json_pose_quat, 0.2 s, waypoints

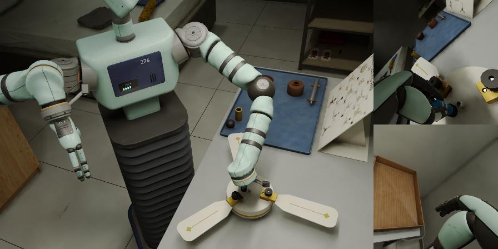R 472 -240 1336, 0 0 -100, 100 0 0, 81, tips 13 -10 103, 18 89 104, 3 90 105. L 412 238 910, -1 -2 -100, 86 -52 0, 8, tips 13 -30 104, 17 -50 105, 3 -50 104. Base. Camera 1104 -167 1938, -71 22 -67, 38 92 -10
{"right": {"position": [0.472, -0.240, 1.336], "rotation": [0.001, 0.707, 0.707, 0.001], "gripper": 0.081, "thumb": [0.013, -0.010, 0.103], "index": [0.018, 0.089, 0.104], "middle": [0.003, 0.090, 0.105]}, "left": {"position": [0.412, 0.238, 0.910], "rotation": [0.005, 0.871, 0.491, -0.011], "gripper": 0.008, "thumb": [0.013, -0.030, 0.104], "index": [0.017, -0.050, 0.105], "middle": [0.003, -0.050, 0.104]}, "base": [0.000, 0.000, 0.000]}

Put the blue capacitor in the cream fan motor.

{"right": {"position": [0.472, -0.241, 1.336], "rotation": [-0.001, 0.707, 0.707, 0.000]}, "left": {"position": [0.409, 0.238, 0.904], "gripper": 0.000, "thumb": [0.014, -0.047, 0.097], "index": [0.017, -0.040, 0.101], "middle": [0.004, -0.044, 0.101]}}
